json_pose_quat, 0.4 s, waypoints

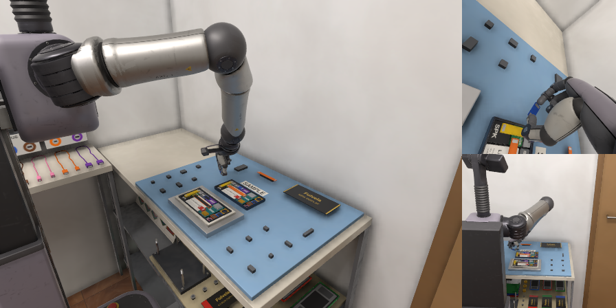R 462 -75 51, -1 0 -100, 40 92 0, 12, tips 14 21 91, 14 55 92, 6 36 56, -8 34 50. Base. Camera -28 -756 486, 56 72 -40, 78 -62 -2
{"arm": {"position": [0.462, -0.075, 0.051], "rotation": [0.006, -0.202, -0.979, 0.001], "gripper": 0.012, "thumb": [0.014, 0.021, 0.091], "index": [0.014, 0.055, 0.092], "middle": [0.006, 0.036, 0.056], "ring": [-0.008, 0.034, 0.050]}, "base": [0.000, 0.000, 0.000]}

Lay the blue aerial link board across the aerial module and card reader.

{"arm": {"position": [0.362, -0.142, 0.048], "rotation": [0.012, -0.021, -1.000, -0.001], "gripper": 0.000, "thumb": [0.014, 0.027, 0.089], "index": [0.016, 0.047, 0.089], "middle": [0.006, 0.037, 0.053], "ring": [-0.008, 0.034, 0.048]}}
